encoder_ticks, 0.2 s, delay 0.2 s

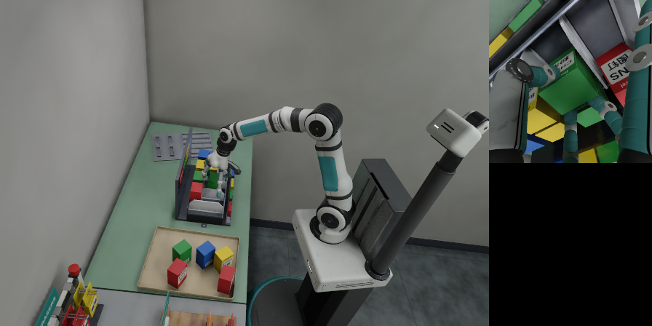R joints 43 18 110 8 42 -36, 468 -341 153, 19 -4 -98, 96 -21 19, 47, tips 0 -33 147, 104 -34 137, 18 25 147, -18 25 147, -104 -34 136. Torso joints 683. Base. Camera 654 774 1228, -21 -73 -65, -98 16 13
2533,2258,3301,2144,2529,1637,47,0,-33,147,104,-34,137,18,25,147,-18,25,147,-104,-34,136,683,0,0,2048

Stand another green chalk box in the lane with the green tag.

2533,2259,3301,2145,2528,1637,49,0,-34,147,104,-33,138,19,26,147,-19,26,147,-104,-34,137,683,0,0,2048
